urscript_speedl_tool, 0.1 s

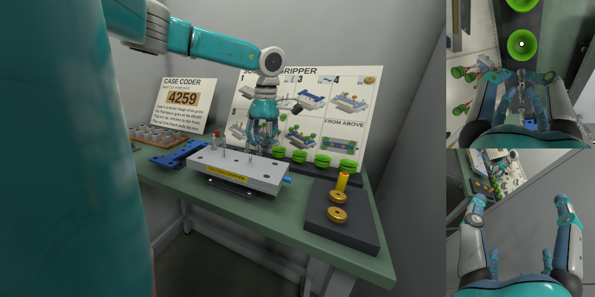R 425 -48 -132, -13 17 98, 97 -20 16, 126, tips 0 -73 123, 72 0 123, 0 72 123, -72 0 123. L 113 195 500, -1 100 0, 25 0 -97, 24, tips 0 19 123, 19 0 123, 0 -19 123, -19 0 123. Base. Head 59 23. Camera 252, 0 40 92, 100 0 0

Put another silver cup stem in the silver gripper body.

speedl(in_tool([0.000, 0.000, 0.000, 0.00, 0.00, 0.00]), a=5) # right
rq_move(0) # right
set_thumb([0.000, 0.000, 0.000]) # right
set_index([0.000, 0.000, 0.000]) # right
set_middle([0.000, 0.000, 0.000]) # right
set_ring([0.000, 0.000, 0.000]) # right
speedl(in_tool([-0.001, 0.002, 0.038, 0.00, 0.00, 0.00]), a=5) # left
rq_move(225) # left
set_thumb([0.000, 0.000, 0.000]) # left
set_index([0.000, 0.000, 0.000]) # left
set_middle([0.000, 0.000, 0.000]) # left
set_ring([0.000, 0.000, 0.000]) # left
set_base([0.000, 0.000, 0.00])
set_head([0.00, 0.00])
